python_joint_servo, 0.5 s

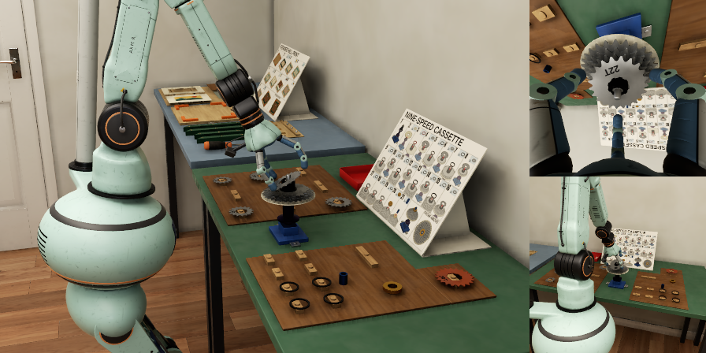R joints 17 0 146 -96 5 43, 341 -140 165, 40 -25 -88, 78 60 18, 100, tips 0 -58 147, 50 29 147, -50 29 147. Torso joints 291. Base. Camera -362 -1550 718, 40 86 -33, 91 -42 -1
arm.servo_j([0.298, 0.008, 2.554, -1.675, 0.092, 0.755])
arm.gripper.move(0.100)
arm.move_thumb(0.000, -0.058, 0.147)
arm.move_index(0.050, 0.029, 0.147)
arm.move_middle(-0.050, 0.029, 0.147)
torso.move(0.291)
base.move(0.000, 0.000, 0.000)

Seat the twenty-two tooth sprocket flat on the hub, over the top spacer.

arm.servo_j([0.298, 0.041, 2.559, -2.084, 0.105, 1.165])
arm.gripper.move(0.101)
